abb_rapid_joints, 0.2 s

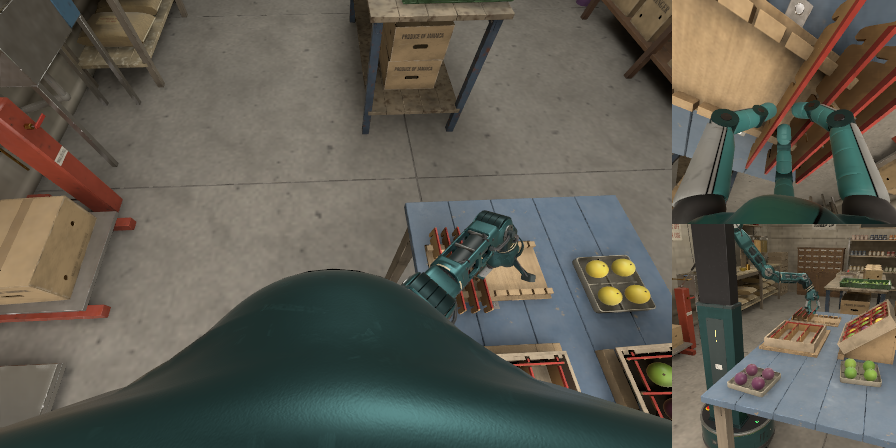R joints 48 29 56 -30 -57 -129, 390 -408 59, 0 0 -100, -3 100 0, 22, tips 0 -19 152, 17 10 152, -17 10 152. Torso joints 842. Base. Camera 94 -1 868, 47 -1 -88, -1 -100 0
MoveAbsJ [47.7,29.4,55.9,-30.0,-56.6,-129.0], vmax, fine, tool0;
g_MoveTo 22.5;
Set_thumb [0.0,-19.2,152.2];
Set_index [17.0,9.8,152.4];
Set_middle [-17.1,9.9,152.2];
Set_torso [842.3];
Set_base [0.0,0.0,0.0];

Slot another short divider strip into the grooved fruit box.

MoveAbsJ [47.7,29.3,56.1,-30.0,-56.6,-129.0], vmax, fine, tool0;
g_MoveTo 14.8;
Set_thumb [0.0,-16.0,152.2];
Set_index [13.6,8.2,152.4];
Set_middle [-13.8,8.3,152.1];
